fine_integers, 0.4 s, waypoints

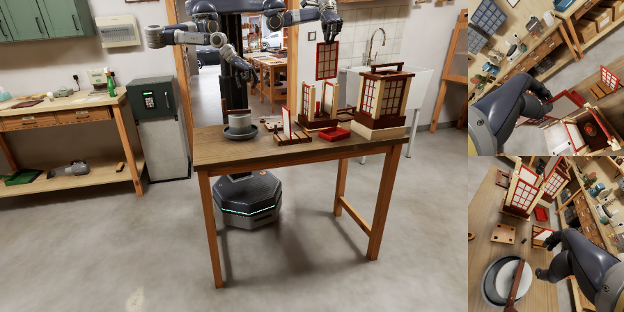R 404 -144 1062, 0 0 -100, 64 77 0, 50, tips 15 14 124, 24 79 125, 6 80 126, -10 40 66, -21 40 59. L 528 219 1224, 4 -1 -100, -96 27 -4, 1, tips 15 -37 124, 23 -53 125, 6 -52 125, -11 -43 56, -22 -42 51. Base. Camera 1555 -679 1303, -84 32 -43, 39 92 -8
40437,-14401,106219,-10636,-29555,51,5046,1501,1394,12431,2360,7928,12525,601,7951,12566,-974,4017,6586,-2146,3953,5925,52801,21922,122357,-18887,24789,-577,71,1464,-3669,12388,2321,-5280,12538,563,-5199,12472,-1056,-4327,5568,-2226,-4213,5102,0,0,0

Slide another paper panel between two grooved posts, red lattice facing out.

40500,-14449,106186,-10634,-29547,44,4980,1540,1455,12429,2358,7937,12523,598,7958,12562,-975,4022,6544,-2122,3947,5866,52858,21971,121882,-18903,24772,-536,0,1579,-5129,11891,2231,-4646,12266,522,-4446,12093,-1077,-4358,5539,-2187,-4213,5115,-35,31,0
